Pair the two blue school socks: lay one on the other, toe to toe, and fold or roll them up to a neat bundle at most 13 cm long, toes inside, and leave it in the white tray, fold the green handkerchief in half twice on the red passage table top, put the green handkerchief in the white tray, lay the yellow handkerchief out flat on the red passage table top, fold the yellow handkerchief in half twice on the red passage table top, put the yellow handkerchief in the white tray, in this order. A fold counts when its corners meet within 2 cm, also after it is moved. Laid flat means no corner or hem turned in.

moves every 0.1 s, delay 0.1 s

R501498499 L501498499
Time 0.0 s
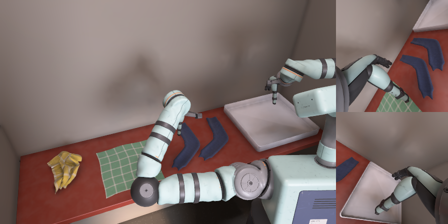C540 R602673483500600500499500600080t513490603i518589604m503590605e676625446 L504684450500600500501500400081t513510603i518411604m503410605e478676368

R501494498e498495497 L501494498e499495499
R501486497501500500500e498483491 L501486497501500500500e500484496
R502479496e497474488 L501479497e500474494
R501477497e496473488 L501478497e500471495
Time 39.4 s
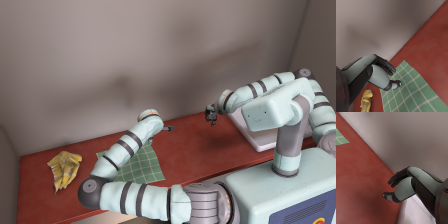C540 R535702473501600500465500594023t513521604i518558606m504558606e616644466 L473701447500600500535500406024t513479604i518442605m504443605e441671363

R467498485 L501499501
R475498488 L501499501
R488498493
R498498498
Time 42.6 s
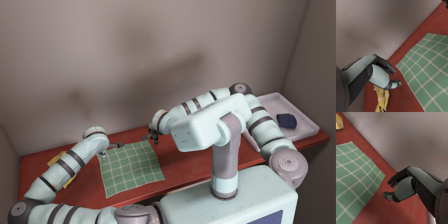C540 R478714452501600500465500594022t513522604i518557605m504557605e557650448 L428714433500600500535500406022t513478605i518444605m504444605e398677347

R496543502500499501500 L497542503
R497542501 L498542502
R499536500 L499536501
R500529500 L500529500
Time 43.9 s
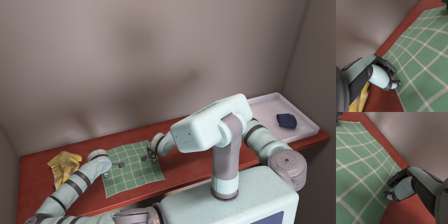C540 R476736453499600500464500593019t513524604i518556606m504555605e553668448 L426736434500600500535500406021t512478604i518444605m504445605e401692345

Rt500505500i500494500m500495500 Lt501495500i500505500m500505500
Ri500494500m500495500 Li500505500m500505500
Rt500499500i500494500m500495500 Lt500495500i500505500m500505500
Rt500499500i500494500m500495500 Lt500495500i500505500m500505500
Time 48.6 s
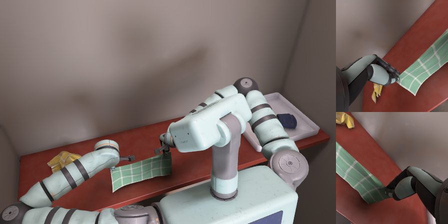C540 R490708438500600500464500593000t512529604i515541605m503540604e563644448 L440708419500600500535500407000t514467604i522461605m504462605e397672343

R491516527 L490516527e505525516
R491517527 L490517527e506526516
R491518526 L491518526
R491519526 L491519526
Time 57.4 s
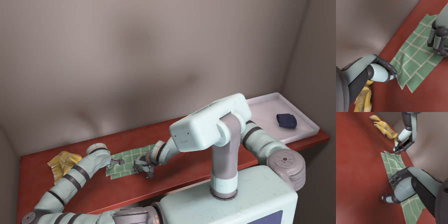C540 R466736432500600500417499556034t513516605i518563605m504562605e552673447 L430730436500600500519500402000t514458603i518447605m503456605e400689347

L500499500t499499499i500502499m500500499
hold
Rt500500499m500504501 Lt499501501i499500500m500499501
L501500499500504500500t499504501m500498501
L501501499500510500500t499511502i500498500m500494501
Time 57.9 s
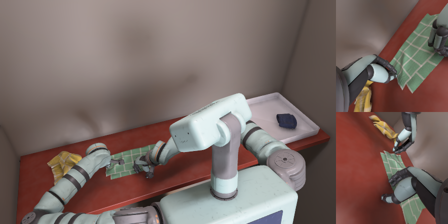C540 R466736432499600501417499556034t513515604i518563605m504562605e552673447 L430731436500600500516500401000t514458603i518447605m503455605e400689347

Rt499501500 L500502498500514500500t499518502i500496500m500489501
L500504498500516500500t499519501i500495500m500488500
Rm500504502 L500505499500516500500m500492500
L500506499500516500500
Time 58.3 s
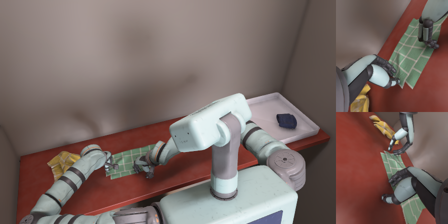C540 R466737432499600501417499556034t513516604i518563605m504563605e552673447 L430733436500600500493500400021t512477604i518443605m503443605e400689344

Rt500500501 L501506500500516500500t500502500
L501505500500516500500
L501505500500513500500
L501504499500508500500
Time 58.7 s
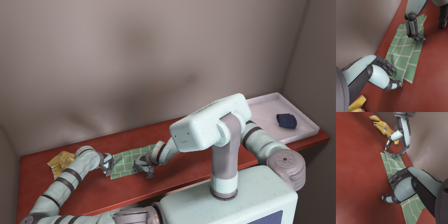C540 R466736432499600501417499556033t513516605i518563605m504563605e552673447 L430736436500600500470500405024t512479604i517442605m503442605e400689344

L501503499500504500500
L501503500
hold
L501503499
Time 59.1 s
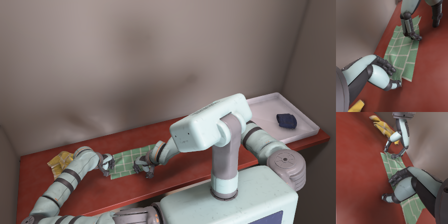C540 R466736432499600501417499556033t513517605i518563605m504563606e552673447 L430736436500600501467501406024t512479604i517443605m503443605e400690344

Li501500501m500499501
Lt501500500
Rt499499500
Lt501499500i500501500m500500501
Lt500495500i500505500m500505500
Rm499504500
Rt499498499 L500504499i500505500m500505500
Lt500496500i500506500m500505500
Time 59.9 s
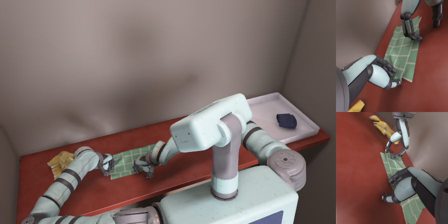C540 R466736432499600500417499556034t513517605i518563605m503564605e552673447 L430736436500600501467501406015t513475604i518447605m503448605e400690344

Rm500502501 Lt500496500m500505500
R501502500t500498500m500503501 Lt500496500i500500499m500505500
Rt501505500i499497500m501500501 Lt500496500i500498500m500505500
Rt501511499i499493499m501497500 Lt500496500m500505500
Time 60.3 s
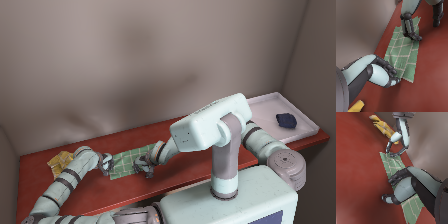C540 R466737432499600500417499556034t512516604i518562605m503564605e552673447 L430736436500600501466501406007t513471605i518449605m503453605e400690344

Rt501516497i499490498m500495499 Lt500495500m500505500
Lt500495500m500505500
Rt500492501i500506501m500501501 Lt500494500m500505500
Ri501510502m500503502 Lt500494500m500505500
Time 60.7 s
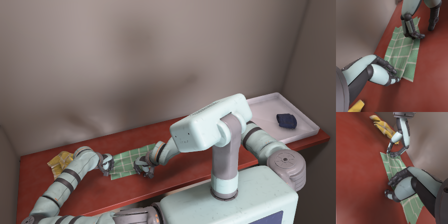C540 R466737432499600501417499556016t513528602i517554604m503560603e552673447 L430736436500600501466500406002t513468605i517449605m503458606e400690344

Ri501512502m500504502 Lt500493499
Rt499492501i501509501m500504502 Lt500493498i500503500m500502499
Rt499494501i500507501 Lt501486495i500508498m501504498
Rt499495501m500504502 Lt501481492i500511496m501506496
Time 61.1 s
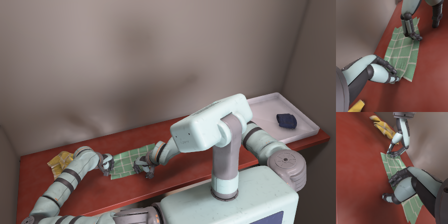C540 R466737432499600500417499556033t513517604i518564605m503561605e552673447 L430736436500600500466500406000t514465605i517452605m503459606e400690344

L501499499t501481492i500509496m501507496
Rt500496501 L501491499
L502485499i499506498
Ri500501500 L504483499
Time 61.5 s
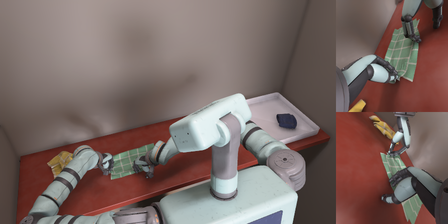C540 R466736432499600500417499556036t513515605i518566606m503562605e552673447 L430733436500600500467500406000t514460604i518454604m504460605e400688344

Rt500498500i500499499m500504501 L504487499t500486494
Ri500498499 Lm500506497
Ri500497500m500504501
Rt500498500
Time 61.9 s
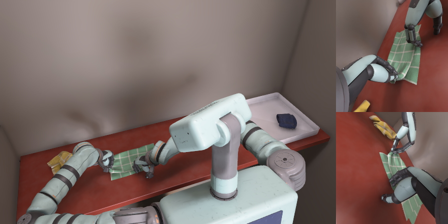C540 R466736432499600500417499556035t513515605i518564606m503562605e552673447 L431731435500600500467500406000t514460604i518453605m503461604e399686344

Ri500498500 L501498500
Rm500504501
hold
Rt500499500
L505499498500498500500
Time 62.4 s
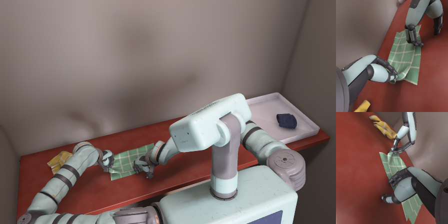C540 R466736432499600500417499556034t513515604i518563605m504563605e552673447 L431730435500600500467500406000t514460604i518453605m503461604e399686345

L510500496500495500500
L512503496500493500500
Rm500504502 L512506496500493500500
L509509497500494500500
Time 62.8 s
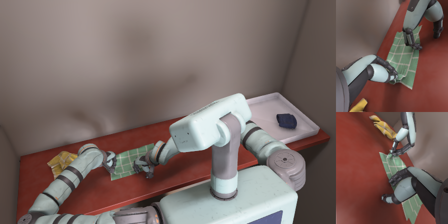C540 R466736432499600500417499556034t513516604i518562605m504563605e552673447 L435732434500600500476500403000t514460604i518453605m503461604e400687344

L505511499500495500500
L503508500500497500500
hold
Rt499500501
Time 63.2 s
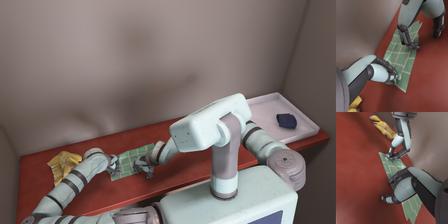C540 R466736432499600500417499556034t513516605i518562605m504563606e552673447 L437736434500600500480500402000t514459603i518452605m503462604e400690344

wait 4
Rt499499499 L500500500
hold
hold
hold
L499492503500502500500
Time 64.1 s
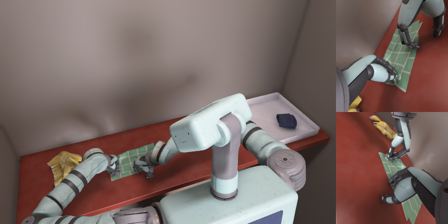C540 R466736432499600501417499556034t512515604i518562605m504563605e552673447 L436736434500600500480500402000t514459603i518452605m503462604e400690344

L497484508500503500500
Rt500501500 L494477512500503500500
L492472514500504500500
L491471517500504500500
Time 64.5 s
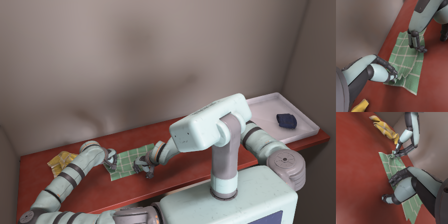C540 R466736432499600501417499556034t512515604i518562605m504563605e552673447 L433725440500600500474500403000t514459603i518452605m503462604e400685348

L490472520500504500500
L488475523500504500500
Rt501501500 L486478525500504501500
L485482528501503501500
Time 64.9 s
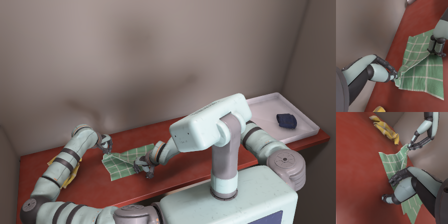C540 R466736432499600501417499556034t512516604i518562605m504563605e552673447 L427715450500600500468500405000t514459603i518452605m503462604e401682357

Rm499504501 L484487529501503500500
L484496529500504500500
Rt501501501 L485505528500504501500
L490518521501503501500
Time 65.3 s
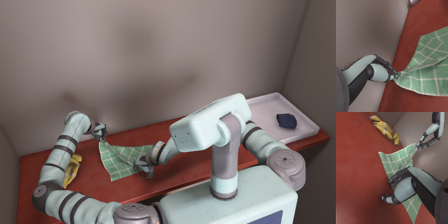C540 R466736432499600501417499556034t512516604i518562605m503563605e552673447 L420714462500600499463500407000t514459603i518452605m503462604e406682369

Rm500503501 L494528513501503501500
L497532508500503501500
Rm500502501 L499532505500502500500
Rt501501500 L500526503
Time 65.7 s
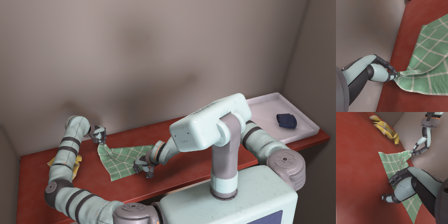C540 R466736432500600500417500556034t513516605i518562605m503564605e552673447 L418728466500600500459500409000t514459603i518452605m503462604e411689374

L501519502
Rm500501501 L501510501
hold
Rt501501499
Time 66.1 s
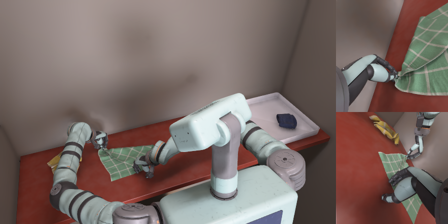C540 R466736432500600500417500556034t513516605i518562605m503564605e552673447 L418734467500600500459500409000t514459603i518452605m503462604e412692374

Rm501501501
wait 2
Rm500501501 L501498499
L501497499
hold
Rt499500500
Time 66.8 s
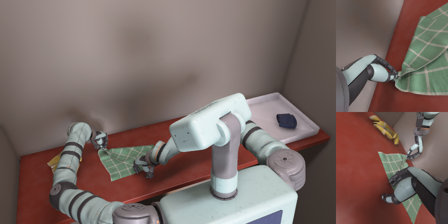C540 R466737432499600501417499556033t513517604i518562605m503563605e552673447 L418733467500600500459500409000t514459603i518452605m503462604e412692374

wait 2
Lt500490496i500507497m501502499
Rt499499501 Lt499503499i500500499m500493501
Lt499516501i500492500m500486501
Rm500500502 Lt498522501i500490500m500483501
Lt498523502m501482501
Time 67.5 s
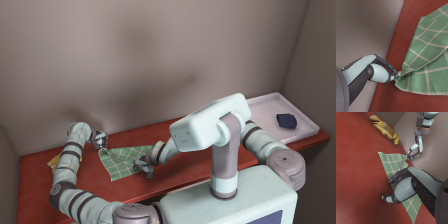C540 R466736432499600500417499556033t513517605i518562605m503563605e552673447 L418733467500600500459500409002t514465603i518448605m503454605e412692374

Lt499512500
Rm501501501 Lt500504500m500495500
hold
R503499499 L501493499500501501500t500499500
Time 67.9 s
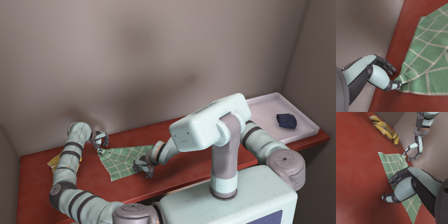C540 R466736432499600501417499556033t513516605i518562605m503562606e552673447 L418733467500600500459500409027t513481604i518441605m504441605e412692374

R503492499499499499500 L502484498m500501500
R503482501500495500500t500505499i500495500m500495499 L504475494500504500500t500497500i499500500
R504474504500489500500 L508468487500509500500t500493499i499503500m500502500
R508471507500484500500t500503499i500499500m499497499 L514469478500512500500t500498500i500501500m500501500
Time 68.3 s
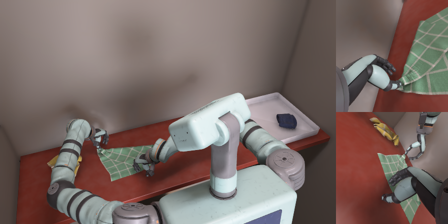C540 R467732433500600500414499552030t512518605i518560605m504561606e555668448 L419726465500600500455500411025t513479604i518441605m503441605e409687372

R513470513500483500500t501507499i500498499m499497499 L519475467500513500500t500493498i500505499m500503499
R516471520500484500500t501500500i500499500m500499500 L522481460500514499500t500503500i500499500m500500501
R519475524499484500500t500505499i500495499m500498499 L524484456499514499500t500503501m500500501
R520478525499484500500t501510498i500491499m500496499 L524486457499513499500i500498501m500499500
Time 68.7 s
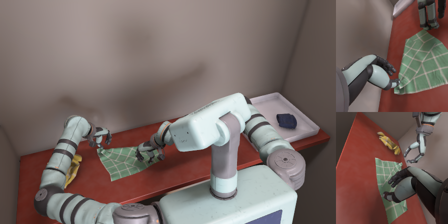C540 R472719440500600500404500529023t513522604i518558605m503558605e568661452 L427716451499600501438500422020t513476603i518444605m503443605e403684360

R519481524500484500500t499500500i500501500m500499500 L522488460499514500500
R516484521501483500500t499496501m500501501 L519490465499514500500
R514488517501483499500i500505501 L516491472499513499500
R510491511500487500500t500496501 L511494481499511499500
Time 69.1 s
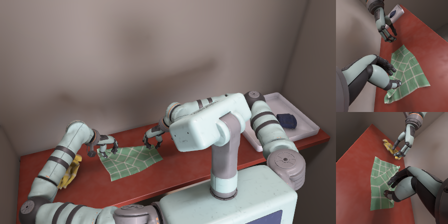C540 R480712450500600500400500504020t513524604i518557605m503557605e577660453 L436711434499600501423500436024t513479605i518442605m503442605e399681351

L506497491
R502499500
hold
hold
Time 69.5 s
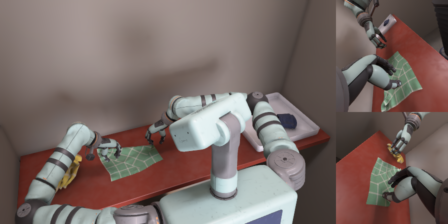C540 R481710452499600500400499495024t513521604i518558605m503557605e578661453 L438710431500600500419500442024t513479605i518442605m503442605e399681350

R501508501500493500500 L502508499500504500500
R500519502500486500500 L503519498500507500500
R500527503500484500500 L504527499500508500500
R500531503500484500500 L504530499500508500500
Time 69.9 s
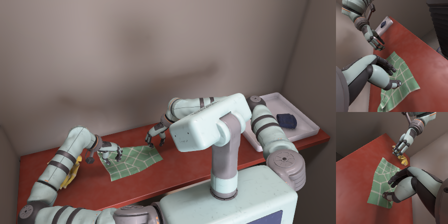C540 R481718453500600500402500479024t513521604i518558605m503557605e576669453 L439718431500600500414500449024t513479605i518442605m503442605e400686351

R500533502501484500500 L504532498500508500500
R500531501501484500500 L504531498500508500500
R501526500500485500500 L502526498500507501500
R501521500500486500500 L501521499500507501500
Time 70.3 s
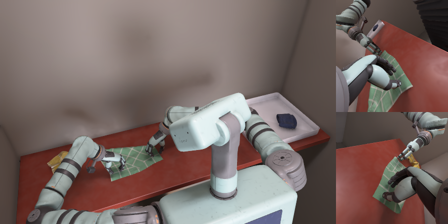C540 R480732454500600500410500455024t513521604i518558605m503557605e571681451 L439732430500600500409500460024t513479605i518442605m503442605e403694352

R501516499 L502515499
R501511499501498500500 L502510499
L501504499
R502505500500500500500
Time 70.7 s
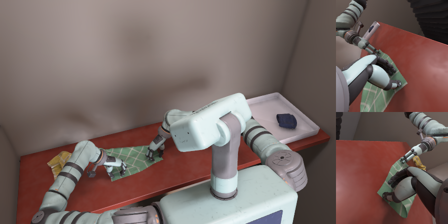C540 R480736454500600500414500449023t512521604i518557605m503557605e569684450 L440736430500600500407500463024t512479605i517443605m503442605e404696353

hold
hold
Rt501505500i500496500m500495500 Lt501493500i500505500m500504500
hold
Ri500496500m500495500 Lm500504501
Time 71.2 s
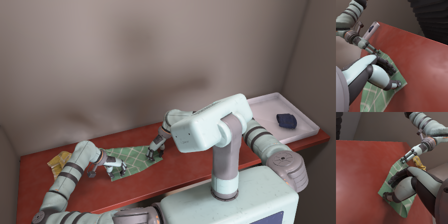C540 R480736454500600500414500449021t512522604i518556605m503555605e569684450 L440736430500600500407500463021t512478605i518445605m503444605e404696353

Rt501500500i500495500m500495500 L500504500t501493499i500505500m500504500
Rm500495500 Lt501493499i500506500m500505500
Ri500499500m500495500 Li500502500m500505500
Rm500494500 Lt500496500i500500499m500505500
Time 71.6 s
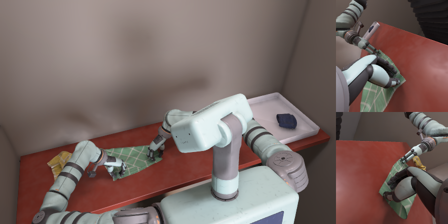C540 R480736454499600500414499449017t512522604i518554606m503550606e569685450 L440736430500600500407500463009t513471604i518448606m503449605e404696353

Rm500494500 Lt500497500m500505500
Rm500494500 Lt500497500m500505500
Rt501506499i500496499m500498499 Lt500496500m500501500
Rt501513497i500492498m500497498 Li500499500
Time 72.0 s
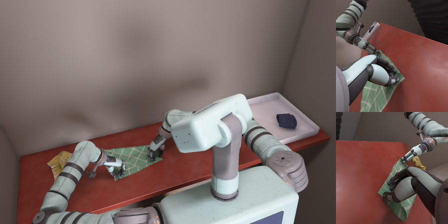C540 R480736454499600500414499449015t512522604i517554605m503546606e569685450 L440736430500600501407500463004t513467604i518447605m503453606e404696353

Rt502518495i500489496m500495497 Lt500496500
Lt500496500
Ri499491497 Lt500496500i500499500
R503503502m501496499 Lt500496500m500501500
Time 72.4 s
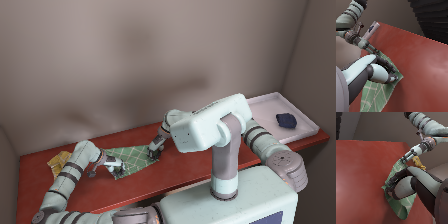C540 R480737454499600500414499449000t514536601i518549604m503544604e569685450 L440736430500600501407500463002t513463605i518445605m503452606e404696353

Lt500495498i500504499m500503499
Ri500492498m501495499 Lt501490495i500508498m500505498
Lt502484493i500512497m500509497
R502500502t500506498 L500499500
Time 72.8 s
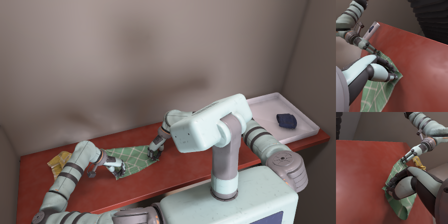C540 R480737454499600500414499449000t514535601i517548604m504544604e569685450 L440737430500600501407500463000t513460604i518447605m503452605e404696353

R502493503i500492497m500494498 L499493501
R501484504t500507498i500492497e499487502 L499484503m501508497
R500475503i499491497 L500475503e499491507
R500473502t500508497 L501473502
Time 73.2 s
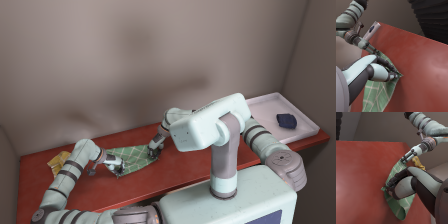C540 R479733455500600500414500449000t514535602i518547604m504543605e568680451 L440732432500600500407500463000t514459604i518447605m502452606e404694354

R500476502m500494497 L501475502
R500482502i500491497 L500482502
L500491501
Rt501509497
